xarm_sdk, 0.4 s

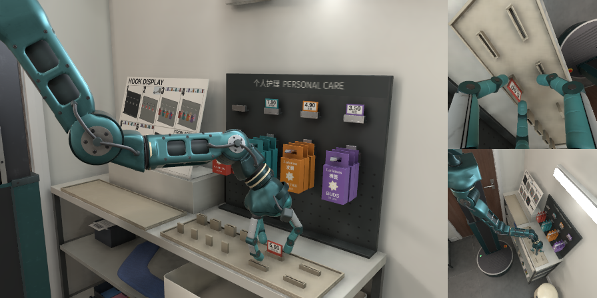R 356 408 40, 0 13 -99, -90 -43 -6, 58, tips 0 -37 153, 32 19 153, -32 19 153. Base. Camera 755 -255 427, -61 76 -21, 78 62 0
arm.set_servo_cartesian([356.2, 408.2, 39.9, -176.6, 6.4, -64.0])
arm.set_gripper_position(332)
arm.move_thumb(0.0, -37.0, 152.6)
arm.move_index(32.3, 18.6, 152.7)
arm.move_middle(-32.3, 18.6, 152.9)
base.move(0.0, 0.0, 0.0)

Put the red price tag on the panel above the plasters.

arm.set_servo_cartesian([356.1, 408.0, 40.1, -176.6, 6.4, -64.0])
arm.set_gripper_position(270)
arm.move_thumb(0.0, -31.7, 152.6)
arm.move_index(27.3, 15.7, 152.7)
arm.move_middle(-27.3, 15.6, 152.9)
